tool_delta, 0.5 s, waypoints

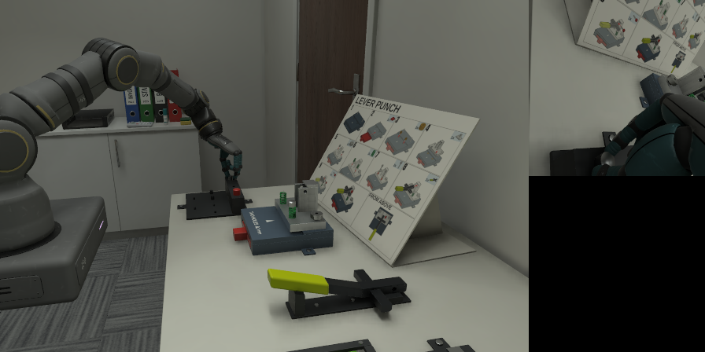R -95 326 1021, 0 100 0, 83 0 -56, 4, tips 13 27 105, 13 51 105, 6 36 62. Base. Camera 385, 0 31 95, 100 1 0

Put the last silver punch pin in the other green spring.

R500500452500500500496t501509497i502491497m500500495 B500500500
